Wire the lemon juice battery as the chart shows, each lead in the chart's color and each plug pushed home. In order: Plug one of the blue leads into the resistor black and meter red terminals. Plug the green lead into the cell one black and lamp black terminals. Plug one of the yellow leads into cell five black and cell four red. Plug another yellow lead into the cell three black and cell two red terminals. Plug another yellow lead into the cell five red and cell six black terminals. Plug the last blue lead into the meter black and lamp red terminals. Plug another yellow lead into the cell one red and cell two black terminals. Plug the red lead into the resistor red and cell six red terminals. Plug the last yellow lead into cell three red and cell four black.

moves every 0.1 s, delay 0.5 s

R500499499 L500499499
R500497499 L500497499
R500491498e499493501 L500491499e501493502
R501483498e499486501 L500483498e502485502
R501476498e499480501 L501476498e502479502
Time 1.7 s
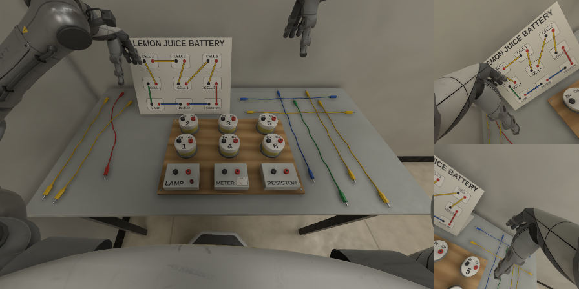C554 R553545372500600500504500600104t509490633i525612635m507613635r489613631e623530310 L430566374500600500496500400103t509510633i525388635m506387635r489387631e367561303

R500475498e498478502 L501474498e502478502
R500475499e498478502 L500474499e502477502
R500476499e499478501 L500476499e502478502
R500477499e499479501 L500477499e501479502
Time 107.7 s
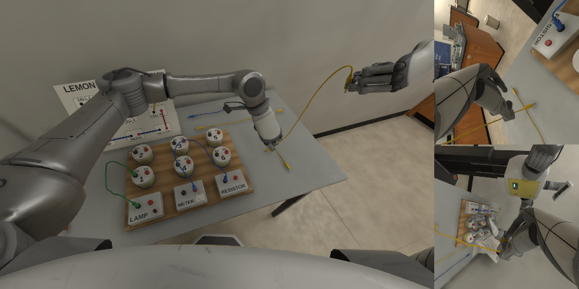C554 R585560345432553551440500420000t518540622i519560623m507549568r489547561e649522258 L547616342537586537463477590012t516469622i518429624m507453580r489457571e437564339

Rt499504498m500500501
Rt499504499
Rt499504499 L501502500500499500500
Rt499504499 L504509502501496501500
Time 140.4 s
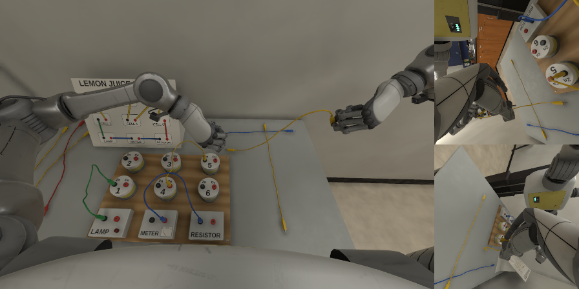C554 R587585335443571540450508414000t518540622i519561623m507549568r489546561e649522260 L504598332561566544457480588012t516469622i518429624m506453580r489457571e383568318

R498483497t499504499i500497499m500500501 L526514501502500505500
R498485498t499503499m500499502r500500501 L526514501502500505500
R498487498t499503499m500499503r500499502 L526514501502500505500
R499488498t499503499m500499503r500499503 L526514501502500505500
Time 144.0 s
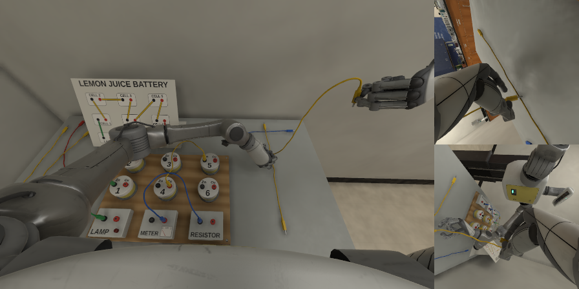C554 R584560331433553551439500420000t518540622i519561623m507547572r489545564e650519245 L556644343569555548463470588012t516469622i518429624m506453580r489457571e432599325

Rt499503499 Lt500496500i500505500
Rt499503498 Lt501495500
Rt499503498 Li501505500
Rt499503499 Lt501495500i501505500
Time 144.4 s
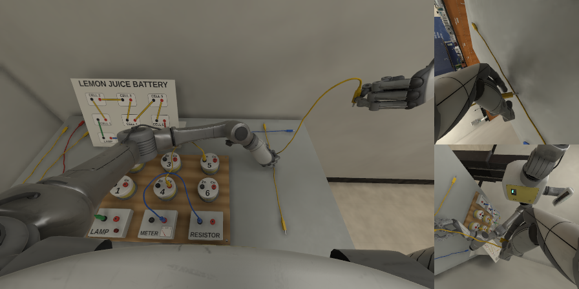C554 R584560331433553551439500420000t518540622i519561623m507547572r489545564e650519245 L560647345569555548463470588012t516469622i518429624m506453580r489457571e436601324

Rt499504499 Lt501496500i501505500
Rt499504499 Lt501496500i500505500
Rt499504499 Lt501496500i500506499
Rt499503499 Lt500497499i500504498
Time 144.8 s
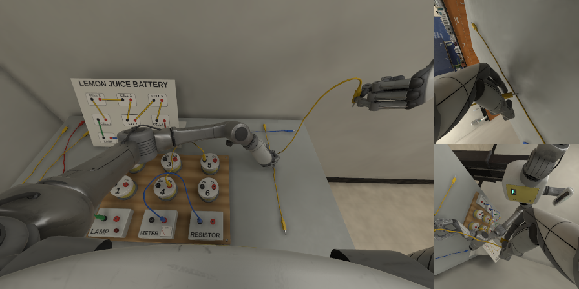C554 R584560331433553551439500420000t518540622i519561623m507547572r489545564e650519245 L560647345568555548463470588007t517466622i518432624m506453580r489457571e436601324

Rt499503499 Lt500493497i501508495m500500497r500500497
Rt499503498 Lt501488495i502512493
Rt499503498 Lt501488495m500500496r500500497
Rt499503499 Lt501488496m500500497r500500497
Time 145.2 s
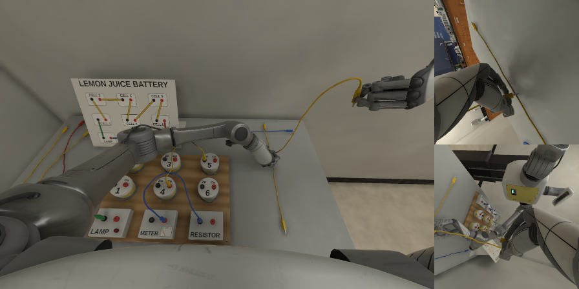C554 R584560331433553551439500420000t518540622i519561623m507547572r489545564e650519245 L560647345568555548463470588001t518462622i519437624m506453580r489457571e436601324

Rt499504499 Lt501488496m500500497r500500497
Rt499504499 Lt501488496m500500497r500500497
Rt499504499 Lt501488496m500500497r500499497
Rt499504498 L499498499t500488496m500500497r500499497
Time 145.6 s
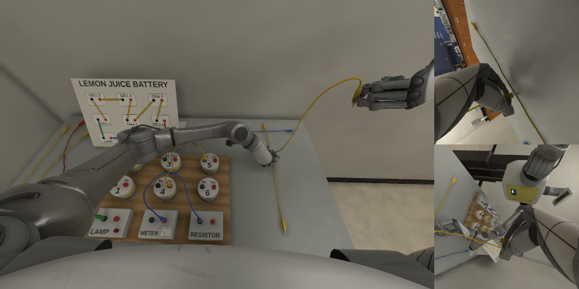C554 R584560331433553551439500420000t518540622i519561623m507547572r489545564e650519245 L560647345568555548463469588000t518461622i519438623m506453578r489457569e436601324

Rt499505498i501496498m500500499r500500499 L498492499500501499500t500488496m500500497r500499497
Rt499506498i501495498m500501498r500500498 L496484499499501499500t500488496m500500497r500499497
Rt499506498r500501498 L494470500498501500500t500488496m500499497
Rt499506498m500501498r500501498 L492457500498502500500t500488496r500499499
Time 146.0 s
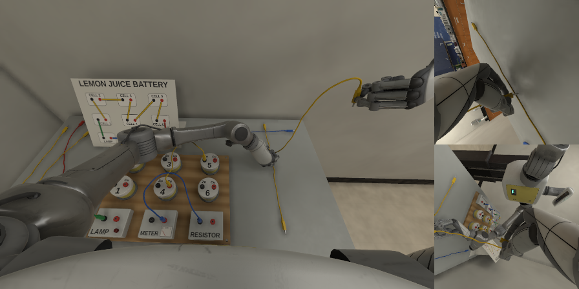C554 R584560331433553551439500420000t518540622i519561623m507547572r489545564e650519245 L560647345568555548463470588000t518460622i519438623m507453574r489457566e436601324

Rt499506498m500500498 L491450499498503499500t500488495r500498499
R498499499t499506498 L490448499498503499500t500488495m500499499
R492499499500499500500t499506498 L490447500497502499500t500488495
R483500499500498500500t499506498 L489448500497502499500t500488496
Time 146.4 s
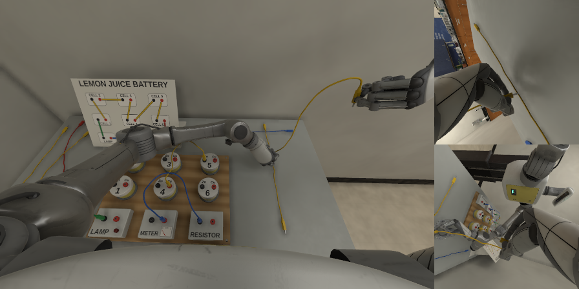C554 R584560331433553551439500420000t518540622i519561623m507548571r489545563e650519245 L559644345569554547463470588000t518460622i519438623m507453570r489455562e435600325

R470500499500497500500t499506498 L482455500497503499500t500488496
R460501499500496500500t499506498e498498521 L473465500498503499500t500488496i502511495
R454501499501495500500t499507497i501494497e496497526 L461479500498503498500t500488495
R451500499501495500500t498508497i501493497 L452490499497503498500t500488495
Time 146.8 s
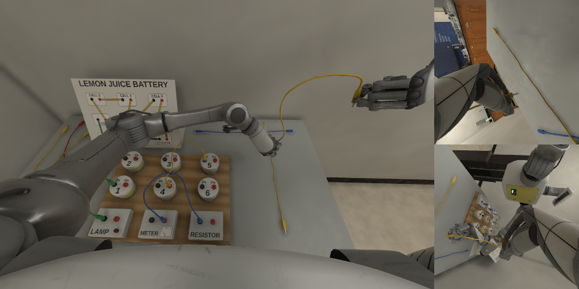C554 R584560331433553551439500420000t518540622i519561624m507548568r489546561e650519245 L556624345571555543466473590000t518460622i519438623m507452568r489453560e431589330

R451501499500495500500t499509496i502492496 L447496499497503499500t500488495
R452501499500495501500t499510495i502490495r500500499 L446497499497502499500t500489495
R453501499500495501500t499512495i502489495 L446498499497502499500t500489495
R453501499500495501500t499513494i501488494 L446498498497503500500t500489495
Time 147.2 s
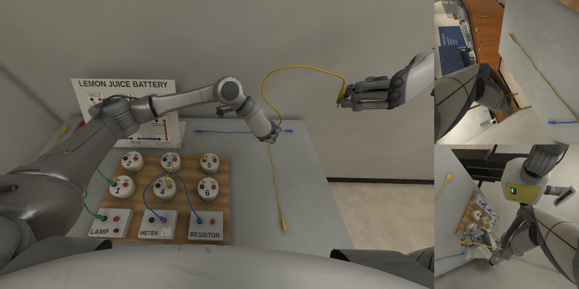C554 R572561331430553548443500418000t518540623i519561624m507548568r489546561e649519250 L548606345573556539469477592000t518460622i519438623m507451568r489453560e424580333

R453501500501495500500t499513494 L446499498498503500500t500489496
R452501500501495500500t499513494e483500542 L446498499498503499500t500489496
R452501500500495501500t499513494e480498542 L445498499497503499500t500489496
R452501499500495501500t499513494e477501543 L445498499497503499500t500489496
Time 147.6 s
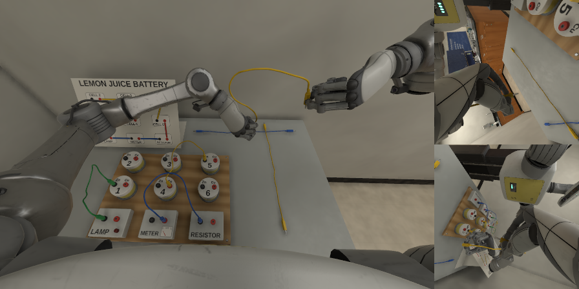C554 R552561331427553543449500414000t518541622i520561623m507548568r489546561e647519263 L528602344576556534472481594000t518460622i519438623m507451568r489453560e406581327

R452502499501495501500t499513494e475502542 L446498499497502499500t500489496
R452502500501495501500t499513494e472504542 L447498499497502500500t500489496
R453501500500495501500t499513494 L446499499497503500500t500488496
R453501500500495501500t499513494 L446499499497503499500t500488495
